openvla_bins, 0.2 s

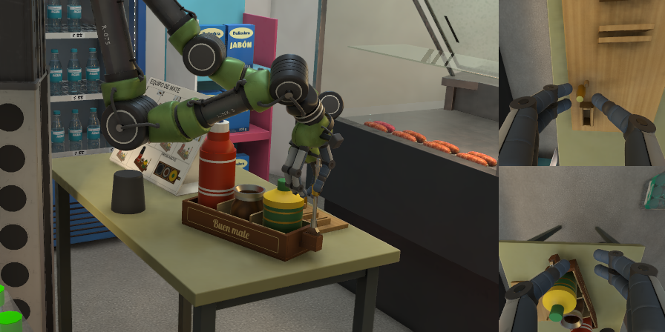R 119 42 1536, -5 96 28, -79 14 -60, 32, tips 0 -25 145, 12 24 146, -12 24 146. L 144 71 1996, 2 95 31, -88 16 -44, 26, tips 0 22 146, 12 -21 147, -12 -21 146. Base. Camera 666, 5 -96 -28

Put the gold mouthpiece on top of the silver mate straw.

128 128 128 128 128 128 64 128 128 128 128 128 128 128 128 128 128 135 130 128 128 128 54 128 128 128 128 128 128 128 128 128 128 128 128
